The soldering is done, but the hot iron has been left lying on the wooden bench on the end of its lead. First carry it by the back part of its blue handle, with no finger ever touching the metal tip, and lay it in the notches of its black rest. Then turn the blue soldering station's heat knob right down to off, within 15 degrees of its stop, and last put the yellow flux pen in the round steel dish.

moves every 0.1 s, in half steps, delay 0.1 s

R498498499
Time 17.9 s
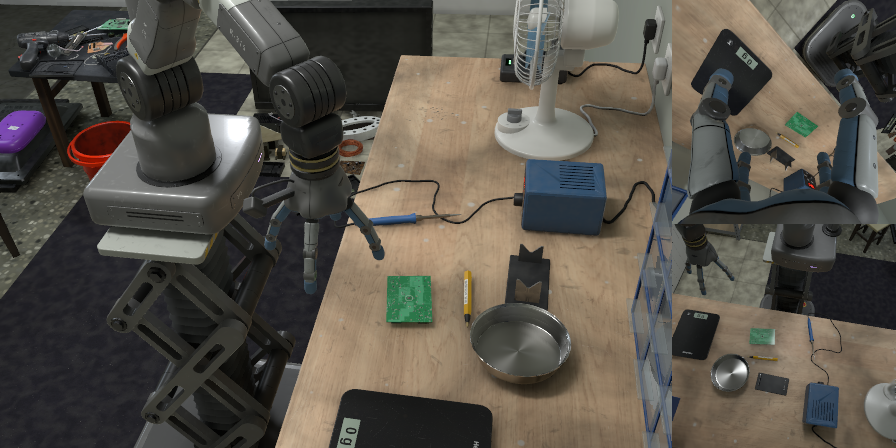C538 R484657438500600500521500598126t500427623i572500623m500572623r428500623e444579488

Ri502500499r498500499
Ri509500496r491500496
R498498501i512500494r488500494
Ri520500488r480500488
hold
Ri512500491r488500491
Ri506500495r494500495
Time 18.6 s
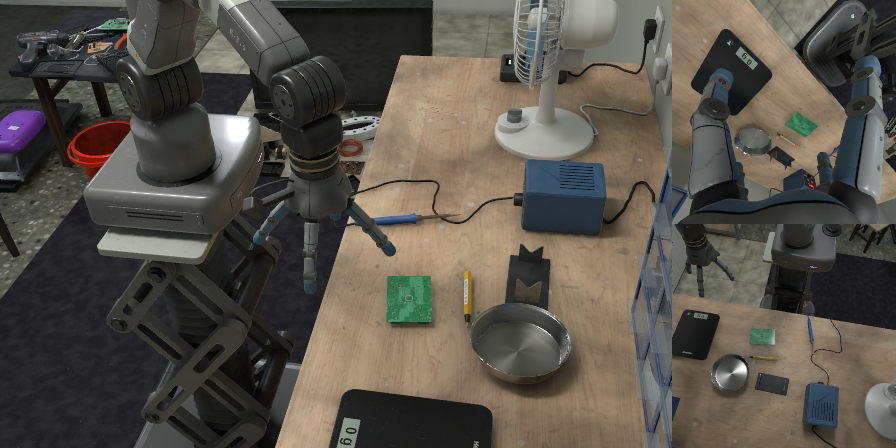C538 R484657438500600500521500598126t500427623i590500614m500572623r410500614e444579488

hold
Rt500496498i505500495m500499500r496500496
Rt500501499m500497501r506500505
Rt500509503i505500495m500484505r511500509
Rt500524507r512500509
Rt500524506m500484504r514500509
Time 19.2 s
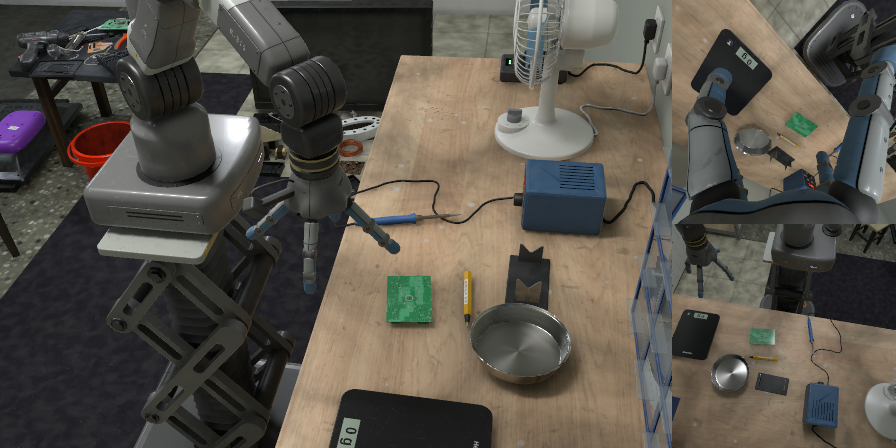C538 R484657438500600500521500598126t500428623i597500608m500569624r409500613e444579488

Rt500525504i502500498m500484502r514500508
Rt500523501m500484502r515500507
Rt500519500m500484501r515500506
Rt500514498m500484500r515500506
Rt500510497m500484499r516500504
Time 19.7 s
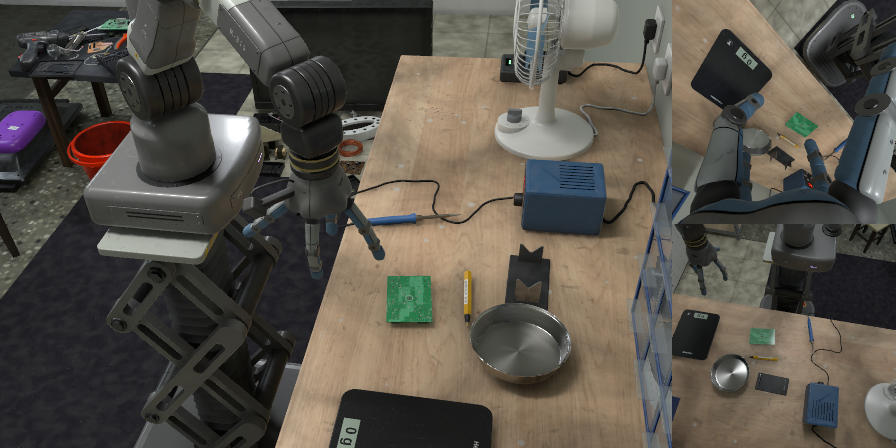C538 R484657438500600500521500598062t500467629i600500605m500543629r431500625e444579488

Rt500509496m500487498r516500504
Rt500509495m500490498r516500503
Rm500493498r516500502
Rt500503498m500495498r516500501
Rm500496498r516500500
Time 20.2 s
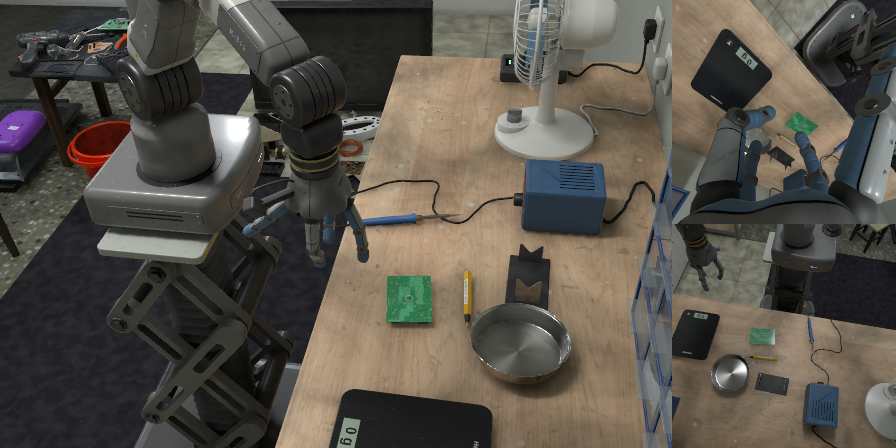C538 R484657438500600500521500598034t500479624i600500605m500527627r451500630e444579488

Rm500496497r516500499
R496496501m500496497r516500498
Rm500497498r516500497
Rr515500496
Rr515500495
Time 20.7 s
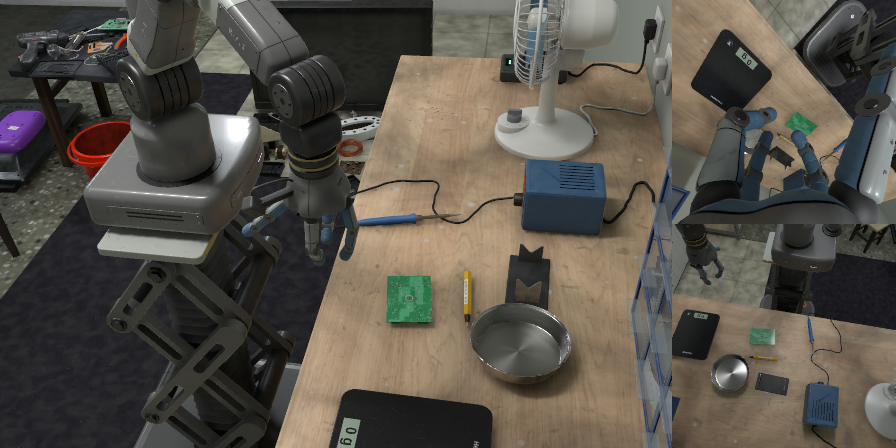C538 R484657438500600500521500598027t500480623i600500604m500521624r474500629e444579488

Rr515500495
R499500504500504500500r514500494
R501510519499522498500r514500493
R505520536499542496500r513500492
R507528552500558494500r513500492
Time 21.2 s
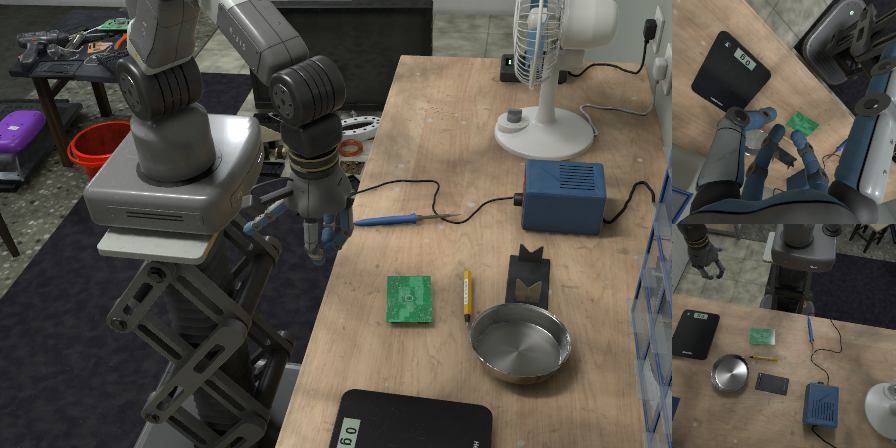C538 R484658440501600500528500596027t500480623i600500604m500520623r495500622e444578489

R510534563500570492500r512500491
R509536567501574490500r512500490
R509538569503576490500r509500491
R509538569503576490500r506500493
R509538567505574489500r504500494
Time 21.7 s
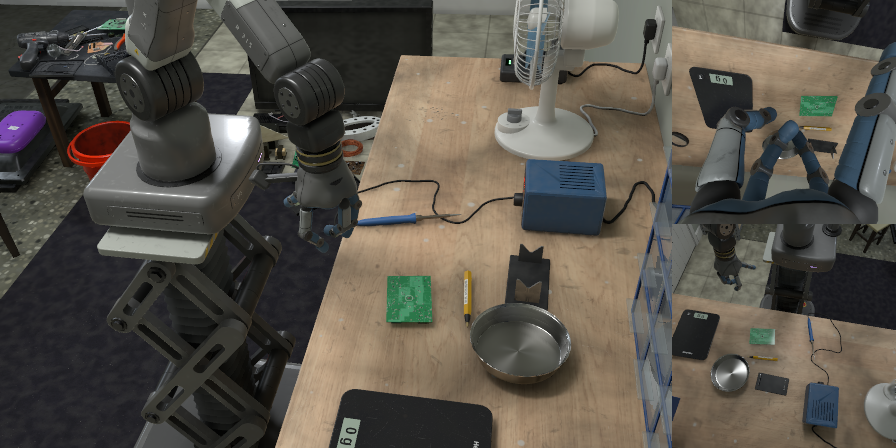C538 R487668456508600497580495560027t500480623i600500604m500520623r512500609e442574497

R509538567506572487500r503500495
R509538567507570489500r502500495
R511538569509570490500r502500495
R511538569509570488500r501500495
R511538569512568487500r501500495
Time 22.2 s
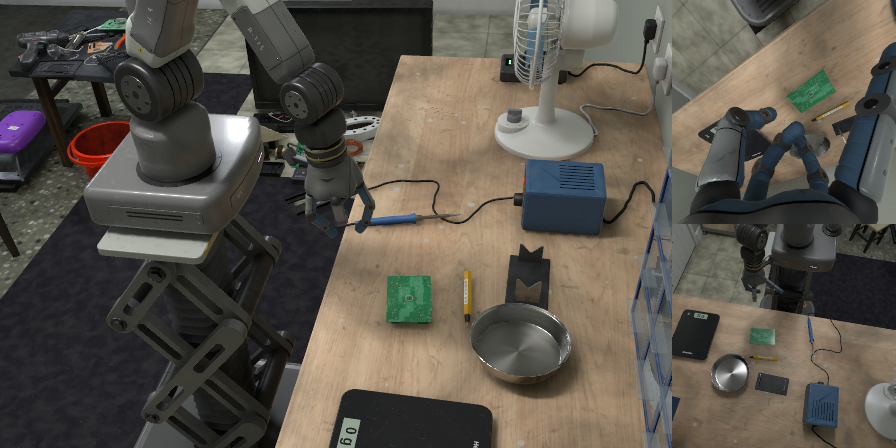C538 R491679475515599495599485497027t500480623i600500604m500520623r517500601e444573503

R508538570514566487500r501500495
R508540570513564489500r501500495
R510540573513562489500r501500495
R511540573516560488500r501500495
R511538575516560488500r500500495
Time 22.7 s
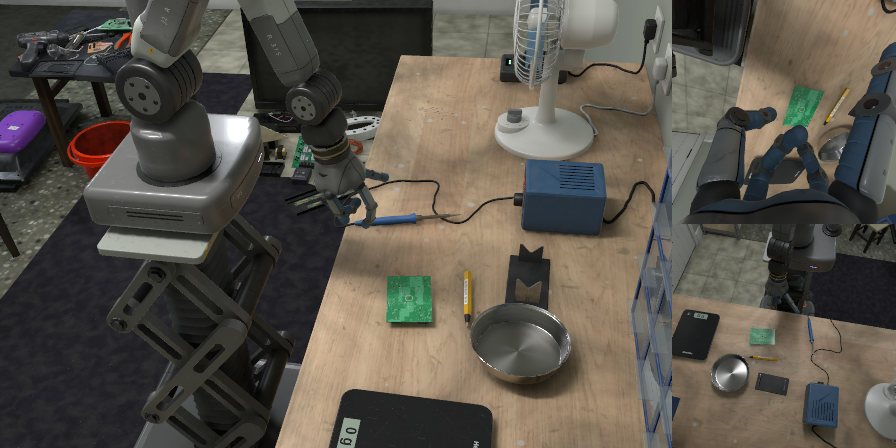C538 R495692496523597494572479434027t500480623i600500604m500520623r518500593e454577509

R513536576518556488500r500500495
R514536580518552488500r500500495
R515538591520546487500r500500495
R515542597523542485500r500500495
R515544593522538487500r499500495
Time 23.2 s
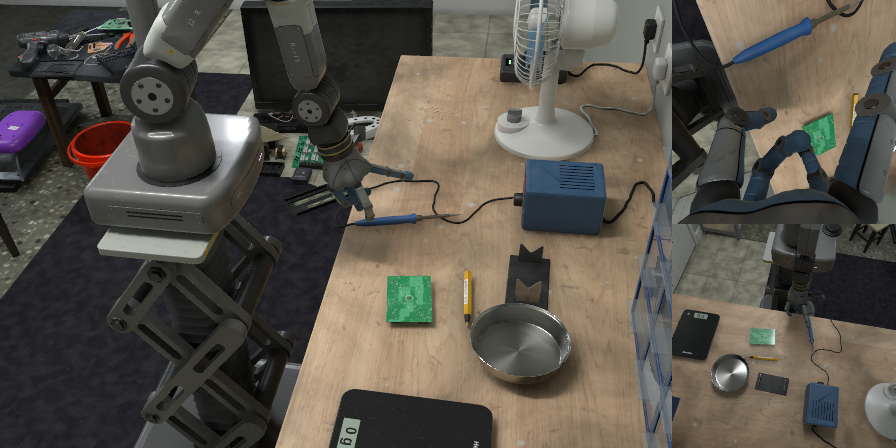C538 R498703516530595496534485407027t500480623i600500604m500520623r518500586e464583518

R512546580519532491500r499500496
R506544553516528494500r499500496
R501538529514522495500
R499522510507512498500
R499506502502504499500
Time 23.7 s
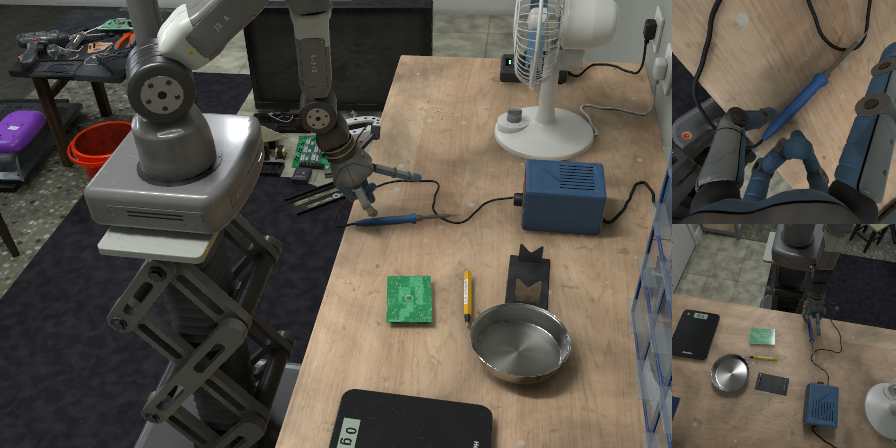C538 R501715534537593500504499400027t500480623i600500604m500520623r517500580e473595532

R498498499
hold
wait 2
R499498498
R499496496
hold
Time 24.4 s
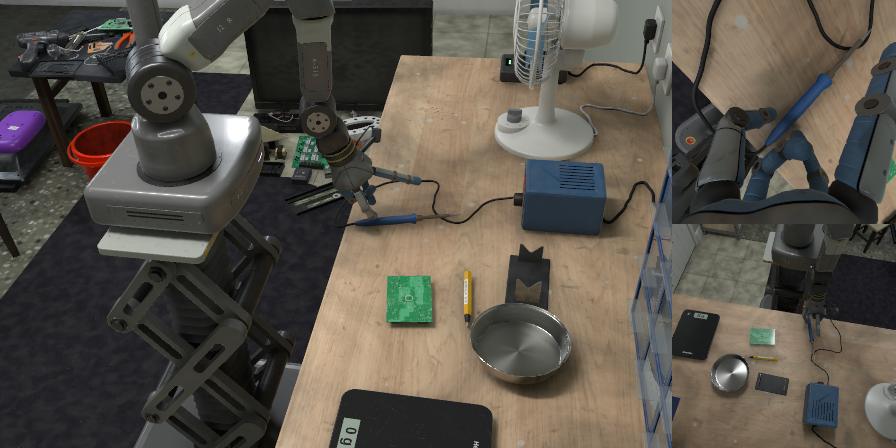C538 R502716535538593501502500400027t500480623i600500604m500520623r517500579e474596533

R499498498
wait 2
R497500497
R498502493
R499504489
R499504489
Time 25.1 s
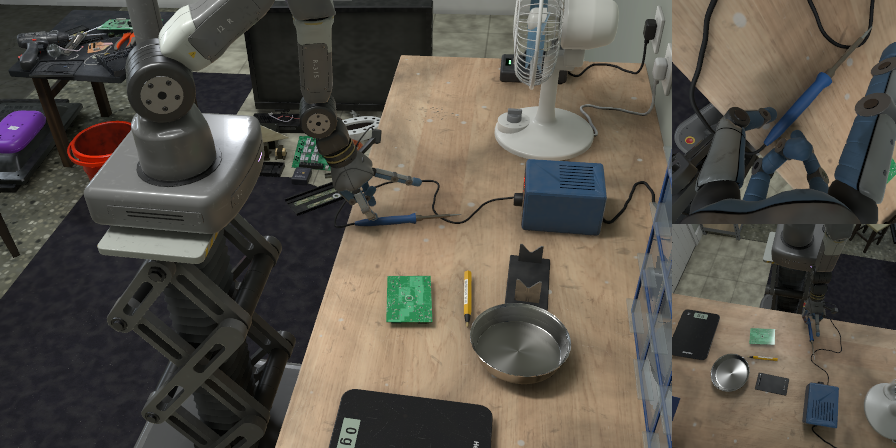C538 R502717534538593501502500400027t500480623i600500604m500520623r517500579e475596532

R499504489
R499504489
R498506491
R498508493
R499508498
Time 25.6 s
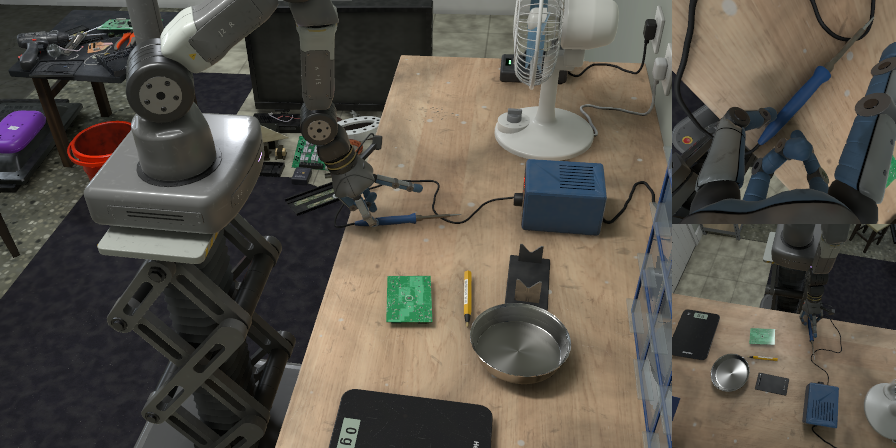C538 R502718532538593501502500400027t500480623i600500604m500520623r517500579e476598530

R498508499
R498508499
R499508498
R499508498
R496510499
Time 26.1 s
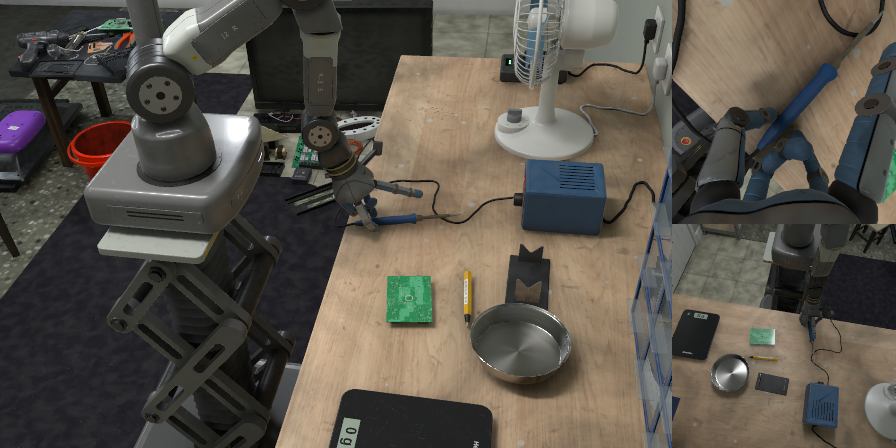C538 R502721531538593501502500400027t500480623i600500604m500520623r517500579e478601530

R496510499
R498498499
hold
hold
hold
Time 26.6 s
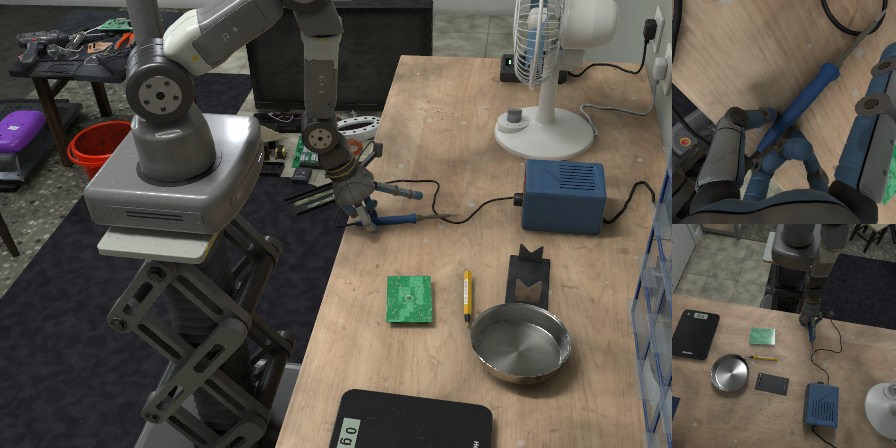C538 R502722531538593501502500400027t500480623i600500604m500520623r517500579e478602531

Rt500502499
Rt500504498m500499500
R496496499
R496494499t500499500
Rt500497501
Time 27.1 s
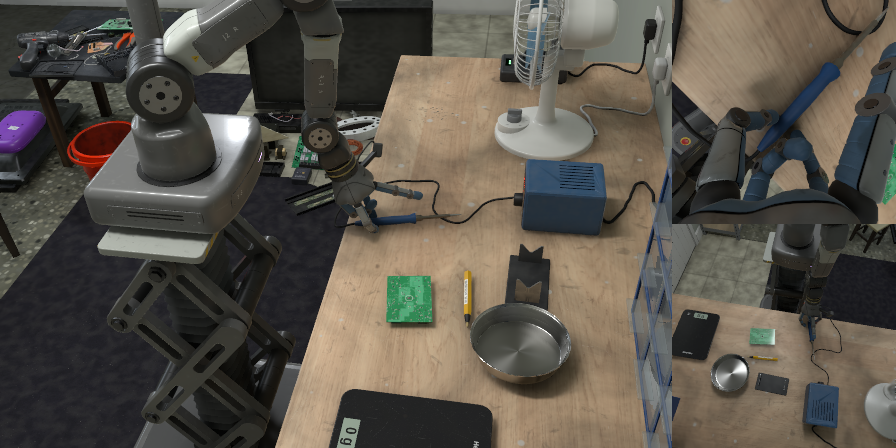C538 R502722531538593501502500400023t500483621i600500604m500519623r517500579e478602531

R499496498t500497502m500501500
Rt500499501
R498498499t500510499m500494501
Rt500513498
Rt500511498
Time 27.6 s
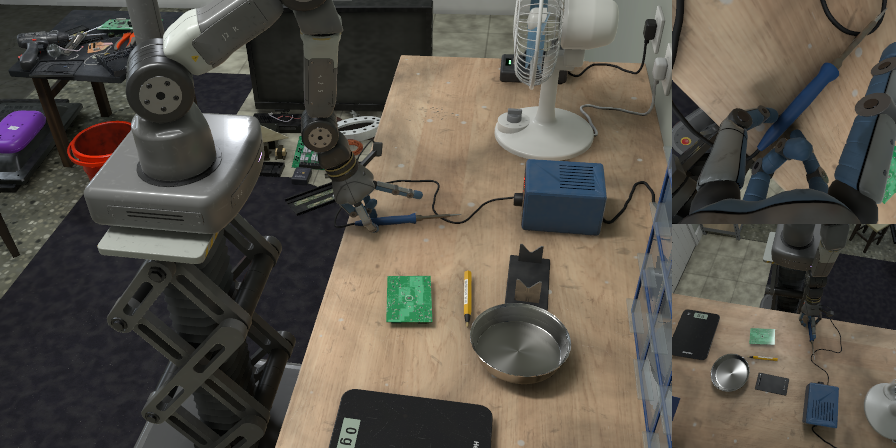C538 R502722531538593501502500400020t500485623i600500604m500518624r517500579e478601531

Rt500509497m500493499
Rt500508497m500490497
Rt500511494
hold
Rt500507495
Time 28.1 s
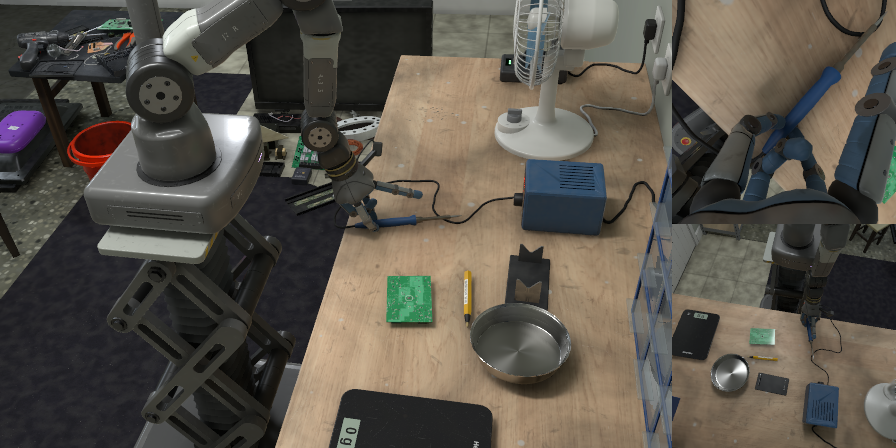C538 R502722531538593501502500400010t500493622i600500604m500516626r517500579e478601531

Rt500504496
Rt500501498
hold
hold
R505480497
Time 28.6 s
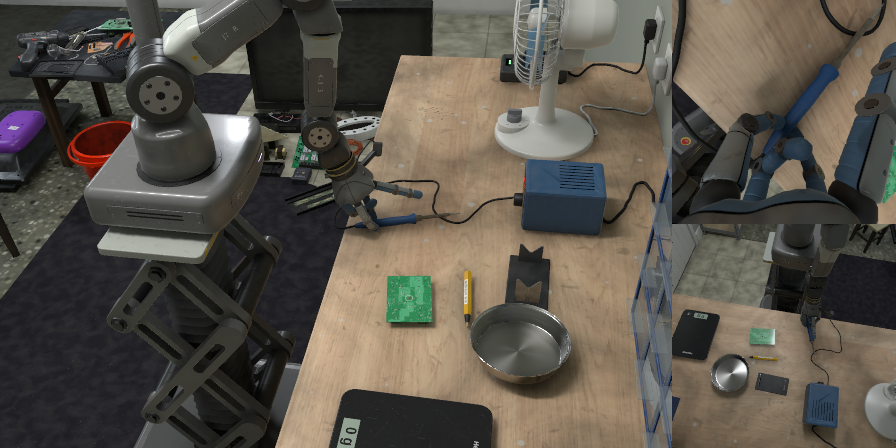C538 R502722531538593501502500400011t500491621i600500604m500515626r517500579e478601531

R516460494502502501500
R539440486509518498500t500506496
R562428477516534496500t500508494
R576434473520548495500t500509494
R582452470522556494500t500510493
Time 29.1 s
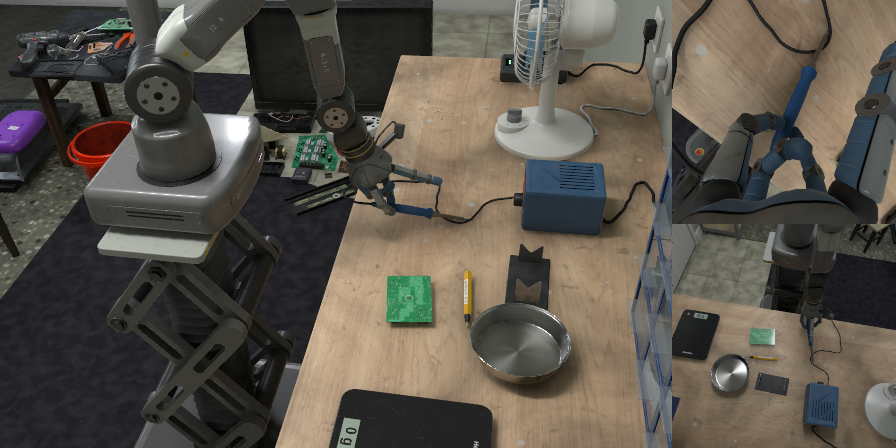C538 R513708528539592501485508401010t500493620i600500604m500516626r517500579e472592526

R587468469523560490500t500510493
R587478469523560485500t500510493
R583484468519556484500
R579490469517550484500
R574494472513546483500
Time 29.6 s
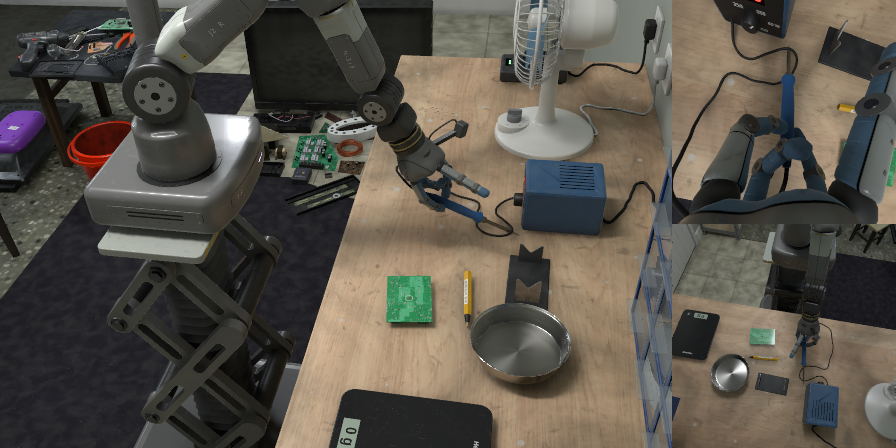C538 R539701519550587496436533430009t500497617i600500604m500519627r517500579e475594520

R571496473510544484500
R574498472511548482500
R578500471510554478500
R576502473509558473500
R569500473507560473500
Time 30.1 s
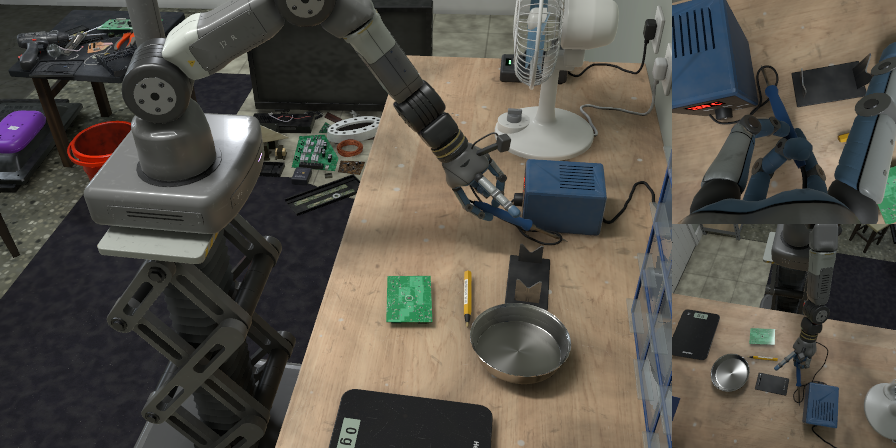C538 R558702512558579480421550465008t500499615i600500604m500521627r517500579e480603521

R561500475503560472500
R552502477501560471500
R537504479498554475500
R523504483495546478500
R509504488496536482500t500491507
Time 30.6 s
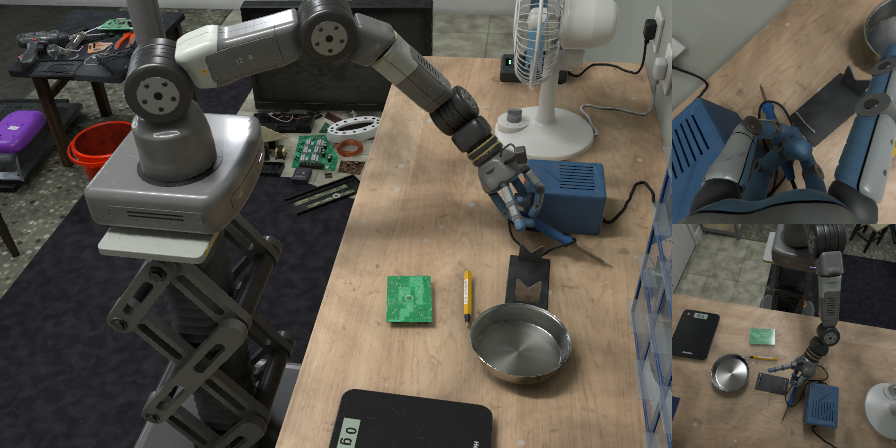C538 R572703505557565450428569508000t500503613i600500604m500510624r517500579e487621526

R499504489497524487500
R496502493498512493500
hold
Rt500499501
Rt500489501m500506500
Rt500489501
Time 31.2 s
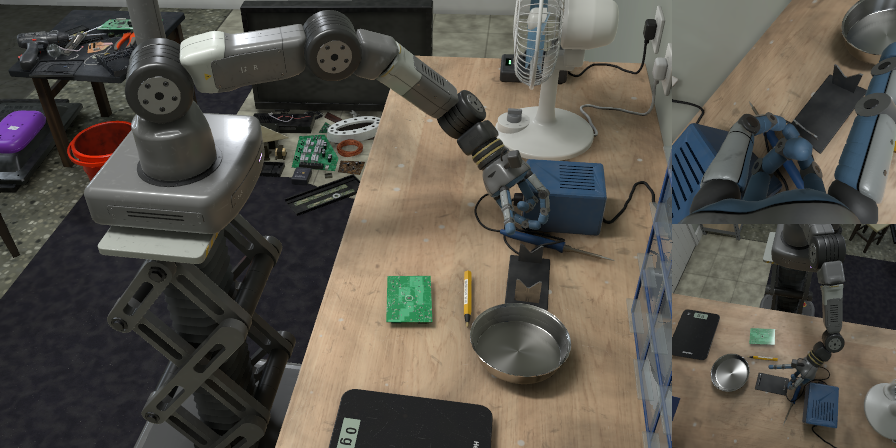C538 R573704503553560440435574517000t500493620i600500604m500506622r517500579e488630529

Rt500489501m500506500
Rt500493500m500506500
Rt500497498m500507500
Rm500508501
Rt500500499m500509501
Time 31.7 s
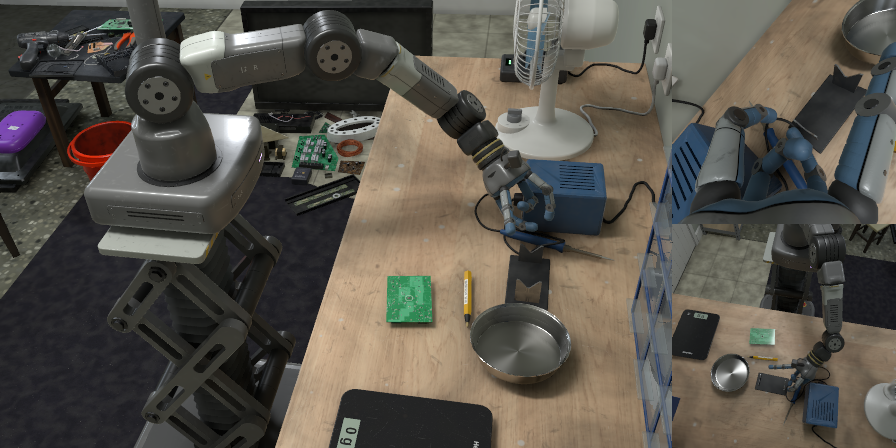C538 R573704503553560440435574517021t500480621i600500604m500514622r517500579e488630529

Rm500508501
Rt500499501m500506501
hold
Rt500499501
Rt500499501
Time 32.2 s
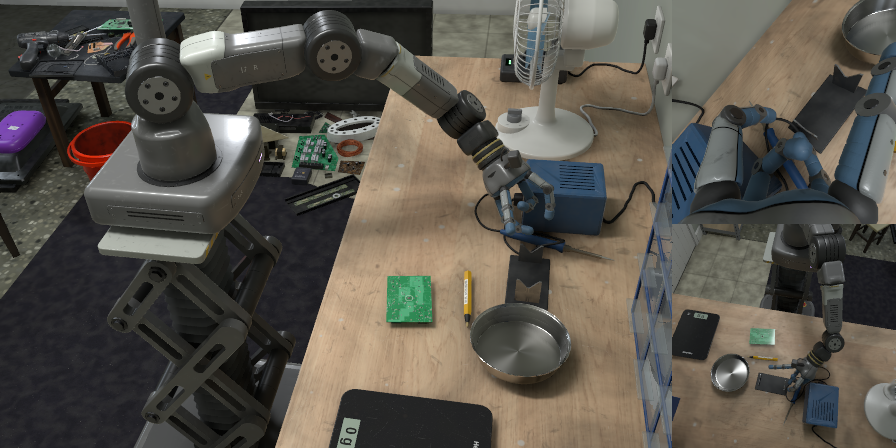C538 R573704503553560440435574517031t500479620i600500604m500524623r517500579e488630529

Rt500498502
Rt500503502m500494500
Rt500503502
hold
hold
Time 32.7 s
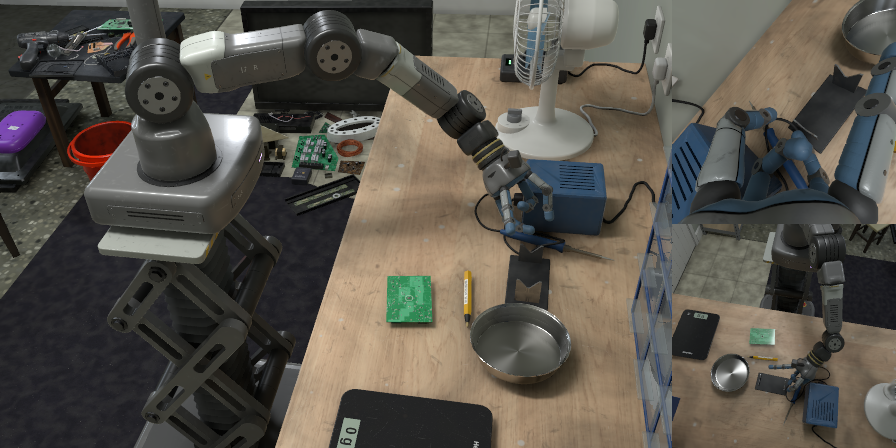C538 R573704503553560440435574517026t500481623i600500604m500520623r517500579e488630529

hold
Rm500499500
hold
hold
Rt500502499
Rt500503498
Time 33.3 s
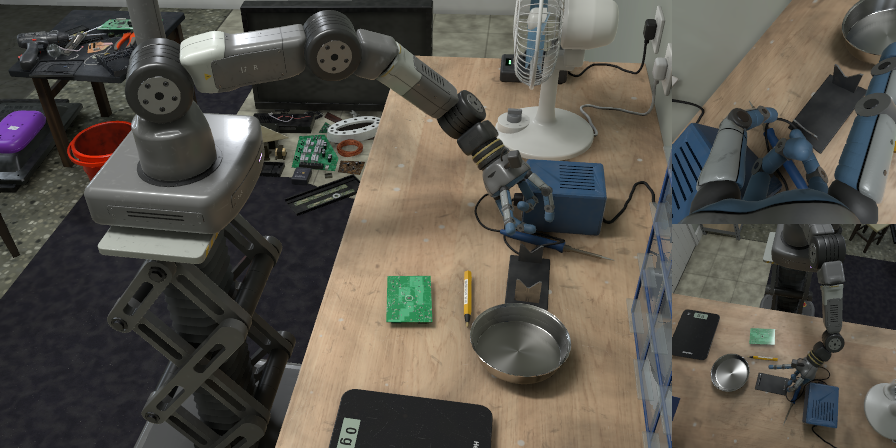C538 R573704503553560440435574517023t500481623i600500604m500518623r517500579e488630529

Rt500503498
Rt500502498
hold
R496496499499496502500t500501499
R491496504497482505500
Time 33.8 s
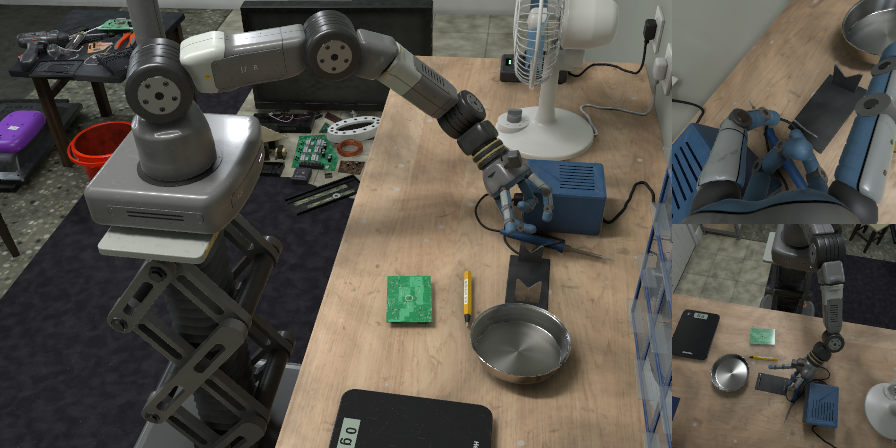C538 R573704503553560440435574517020t500485621i600500604m500518623r517500579e488630529

R486498507495466511500
R480498511496450515500
R477500515499442518500
R477504515503442519500
R481506516505444520500
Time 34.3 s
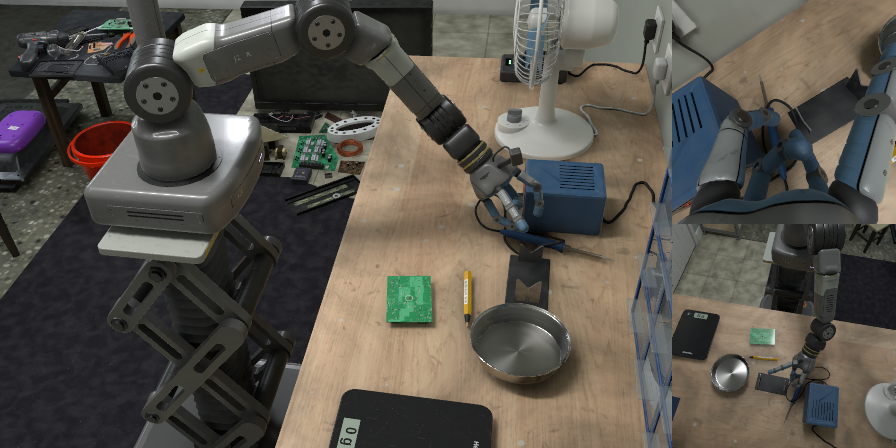C538 R569704507565566463425565486020t500485620i600500604m500518623r517500579e486618525

R484508514503444519500
R486508513501448519500
R489508510499460518500
R492506508498468516500
R495506509496470514500
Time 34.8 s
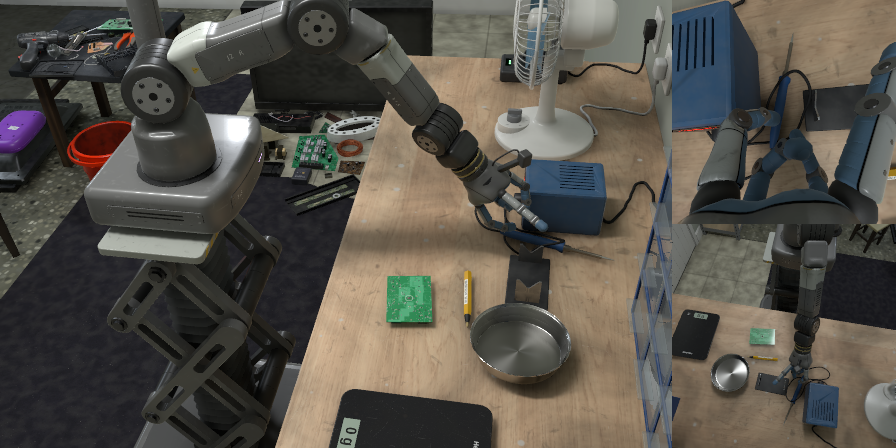C538 R566708511562579493428552453020t500485620i600500604m500518623r517500579e485613517

R497506510494470513500
R498508508490472514500
R496510507486472515500
R496510507483470516500
R497512510479466517500
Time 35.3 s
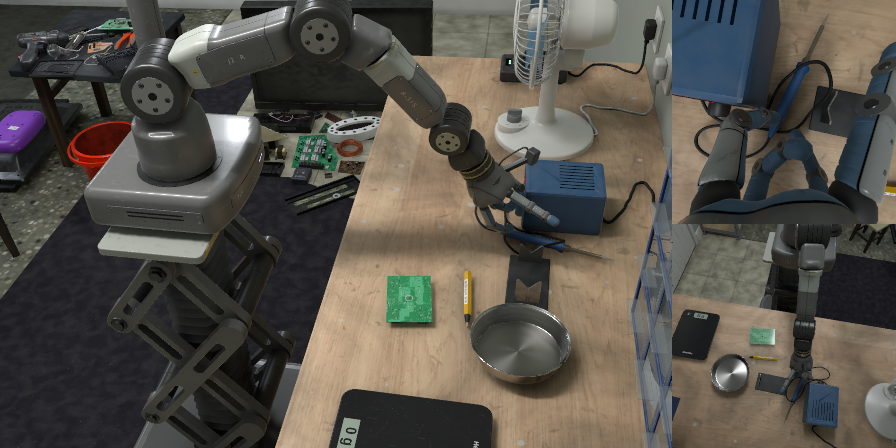C538 R565711514551586501439537430020t500485620i600500604m500518623r517500579e486615516

R499512510474466518500
R500512508476474514500
R498508506481482509500
hold
hold
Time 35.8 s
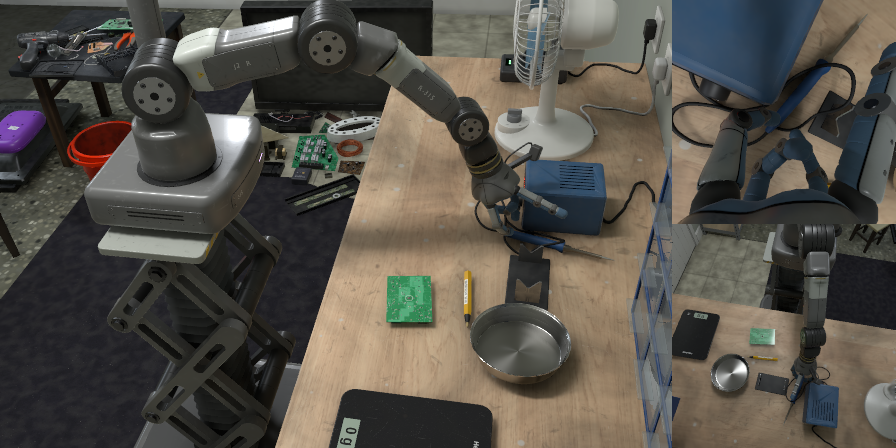C538 R565714516539592494454514412020t500485620i600500604m500518623r517500579e487622519

hold
hold
hold
R498498501
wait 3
R499500498502498499500
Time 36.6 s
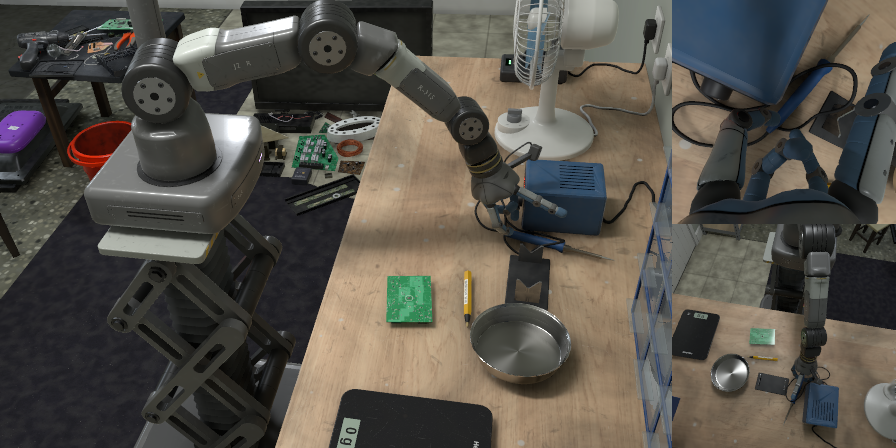C538 R565714516539592494454514412020t500485620i600500604m500518623r517500579e487622519

R503504497504498499500
R505506495505498497500
R505504495505496495500
R503506495507496498500
R501506496505498497500
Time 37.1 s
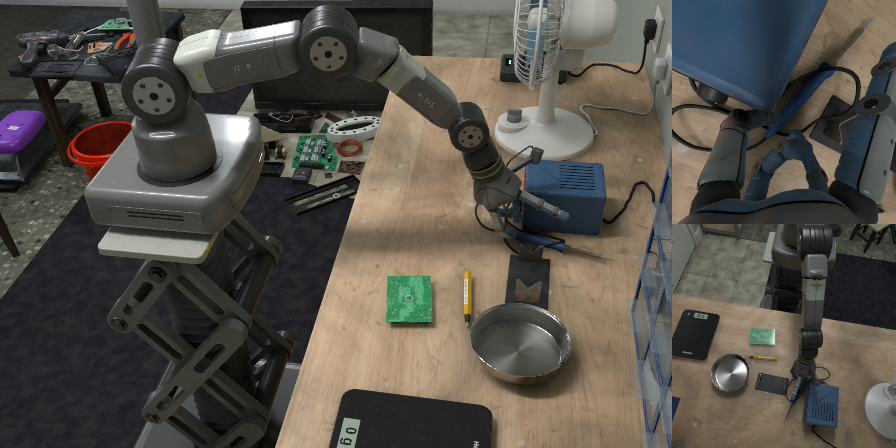C538 R566716516541591499457519412020t500485620i600500604m500518623r517500579e488624517

R501506498
R499508498
R499508498
R498508499
R498508499
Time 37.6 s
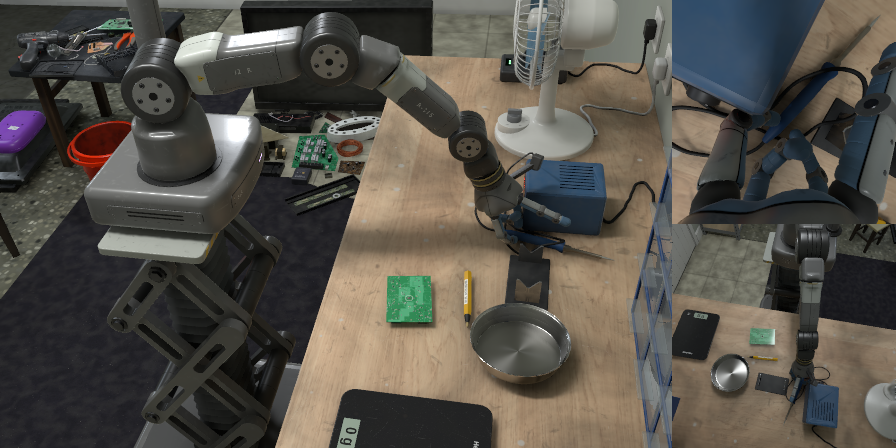C538 R567719515542591501457521412020t500485620i600500604m500518623r517500579e488626517

R498508499
R496508499
R496510499
R498496499
Rm500502502
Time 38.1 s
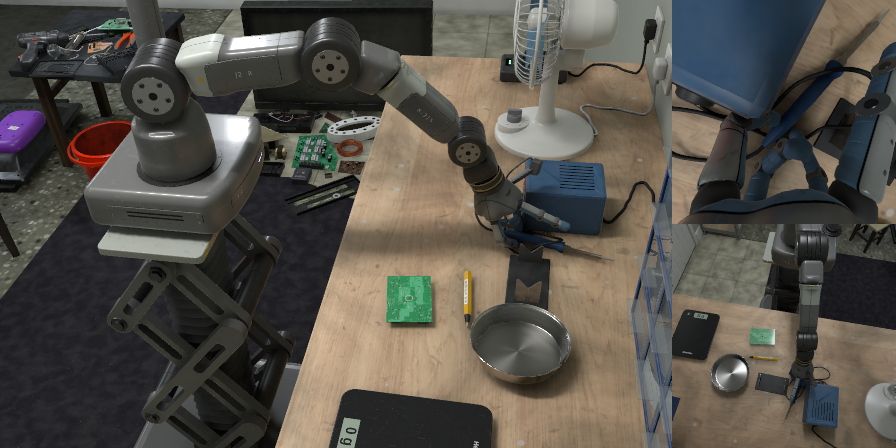C538 R567721515543590500457521412018t500485620i600500604m500517622r517500579e488628517

Rm500502501
Rm500501500
hold
hold
R497496497
R497494497
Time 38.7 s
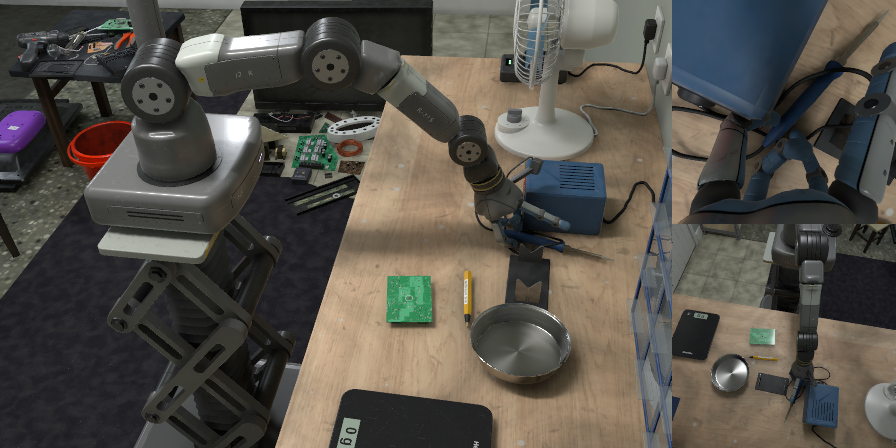C538 R567721516542591501457520412020t500485620i600500604m500518623r517500579e488628517

R498494499
hold
R498496499
hold
hold
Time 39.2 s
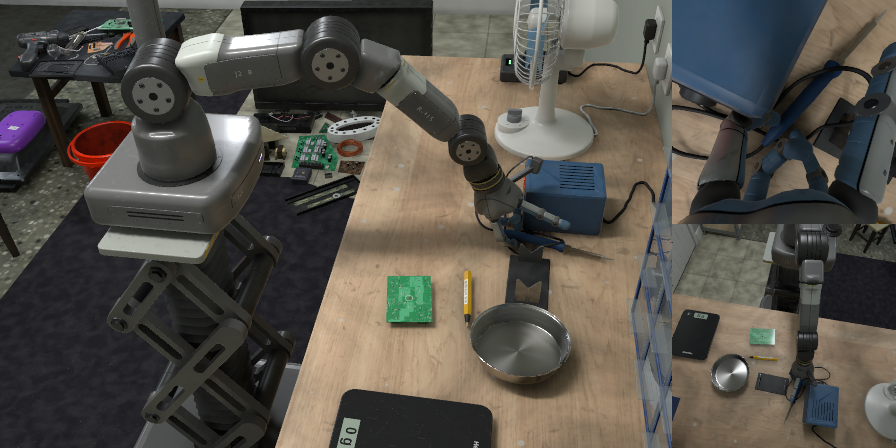C538 R567720516542591501457521412020t500485620i600500604m500519623r517500579e488628517

hold
R498500499498500501500
R498502499495500503500
R498500499497500503500
hold
hold
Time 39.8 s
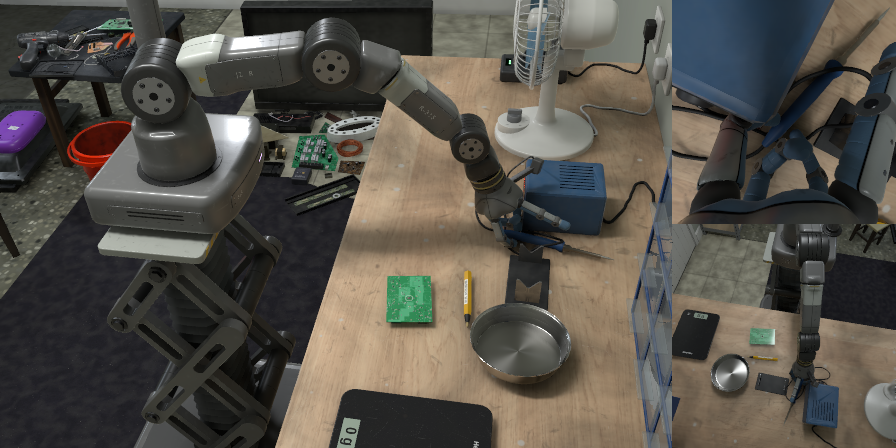C538 R567721516540591499457518412020t500485620i600500604m500519623r517500579e488629518

hold
hold
hold
R499496498
hold
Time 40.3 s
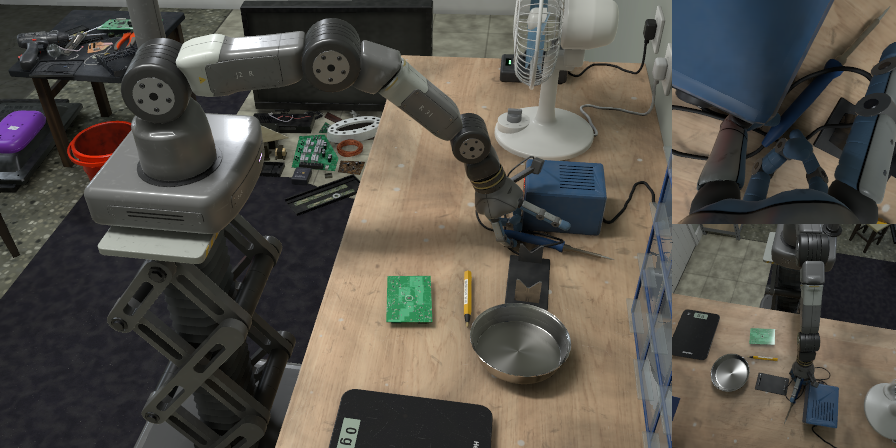C538 R567721516540592499457518412020t500485620i600500604m500519623r517500579e488629518

hold
hold
Rt500507500m500493500
Rt500508500
Rt500508499
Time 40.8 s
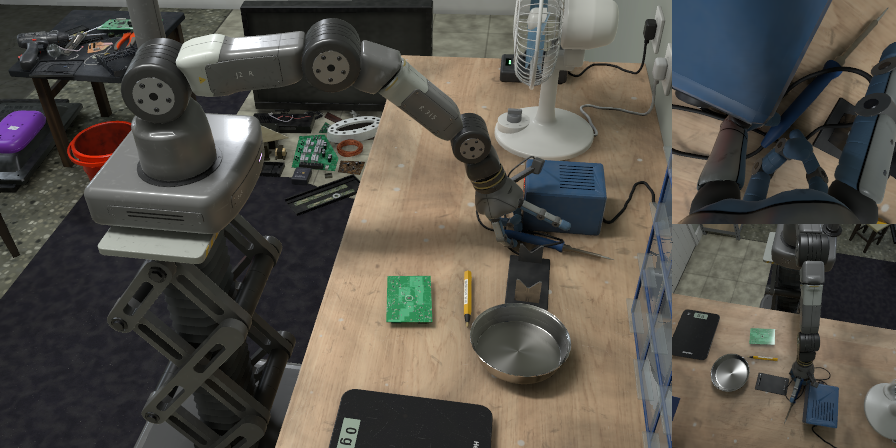C538 R567721515540591499457518412018t500486620i600500604m500518623r517500579e488629517

Rt500511496m500495499
Rt500514492m500492499
Rt500515491m500493499
Rt500512492
Rt500508494m500489496
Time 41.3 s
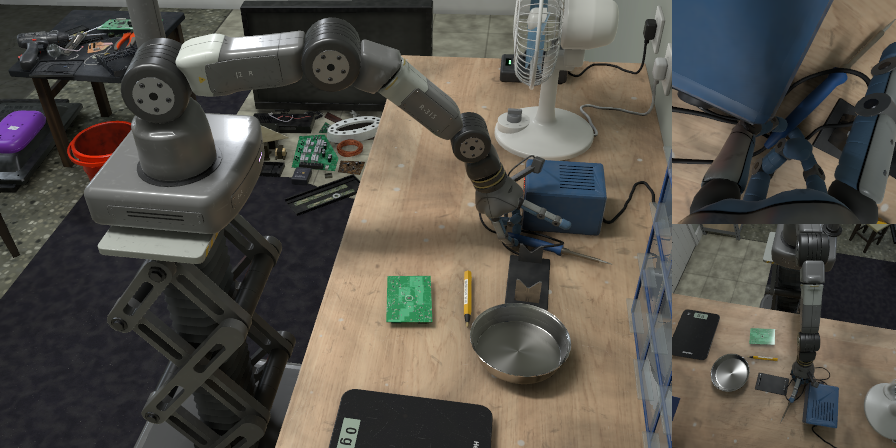C538 R567720516541591499457518412008t500496619i600500604m500517626r517500579e488629517

Rt500503496
Rt500500498
hold
Rt500499501
Rt500501499
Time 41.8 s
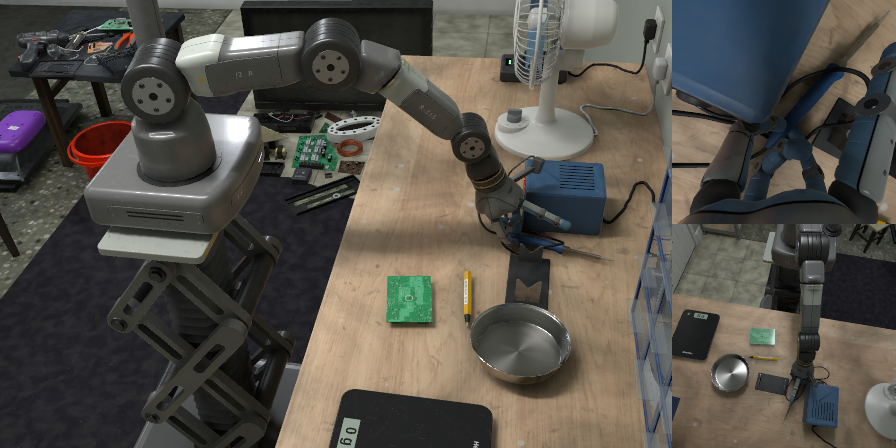C538 R567720515540591499457518412008t500494619i600500604m500515626r517500579e488629517

Rt500504497
Rt500507495m500491497
R494492500t500509494
R489482503t500510493
R481478507
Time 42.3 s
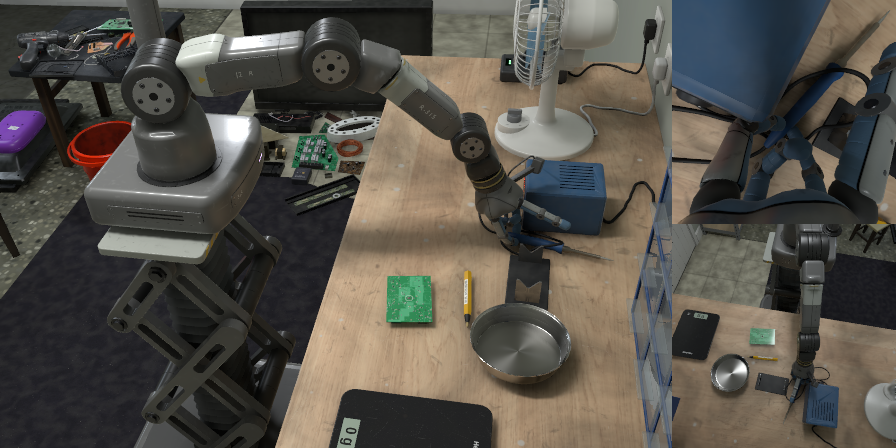C538 R566720515540592499457518412008t500493619i600500604m500514626r517500579e488628517

R470478513
R456484517
R446488523
R441490528
R438494529
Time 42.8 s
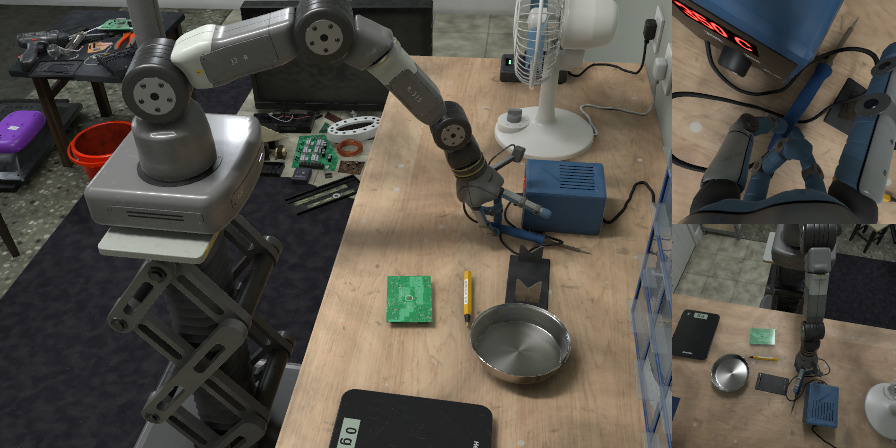C538 R557716520541591499457518412008t500495617i600500604m500516627r517500579e486616520

R443496526
R449496522
R458496518
R469498515501500502500
R481498509
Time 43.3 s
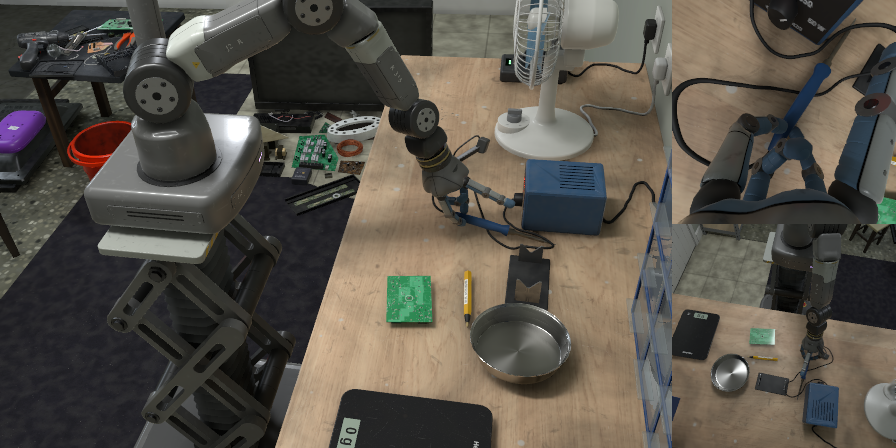C538 R543716527540592499457518412008t500496617i600500604m500516627r517500579e482607524

R489498501
hold
hold
R498498499
hold
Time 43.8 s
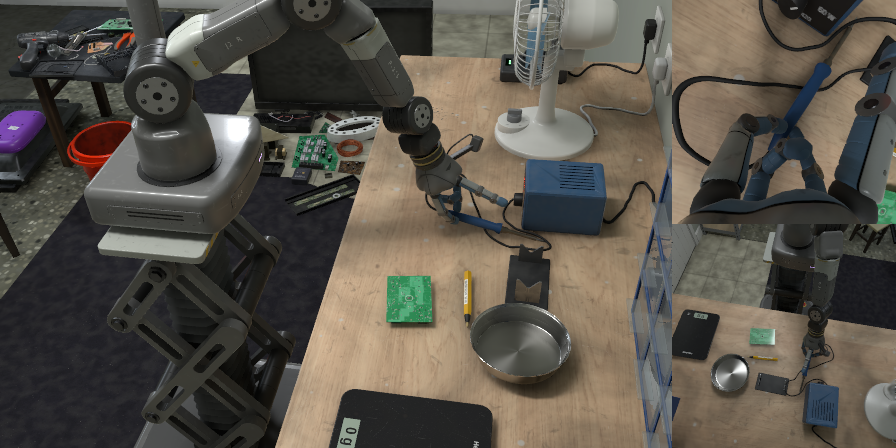C538 R541716528539592499457518412008t500496617i600500604m500517627r517500579e482606525

R494498500
R482496504503500503500
R471494509507500504500
R464490511507500506500
R457488513505498505500
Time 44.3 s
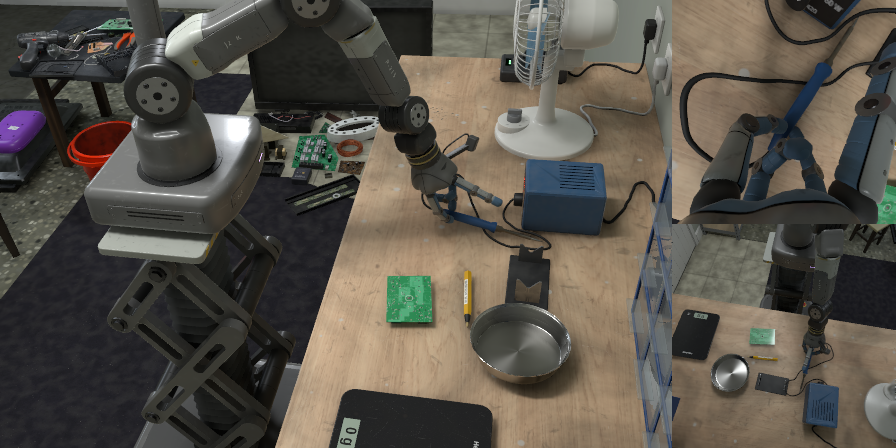C538 R538715529538592501456519412008t500496617i600500604m500517627r517500579e481605525

R460482512505498497500
R466474510506500487500e480470505
R474470505503504482500
R486456498500508477500
R489466495498508483500
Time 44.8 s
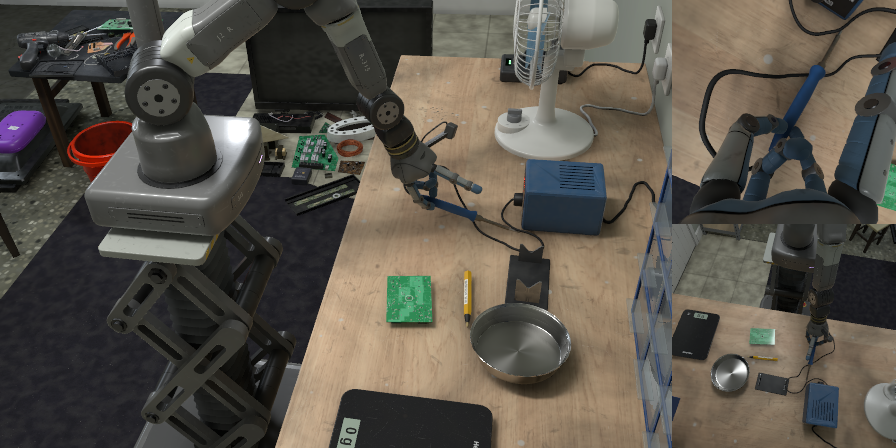C538 R530709533543590506458526413007t500496617i600500604m500517627r517500579e476597526

R496468499501506490500
R498480499
hold
hold
hold
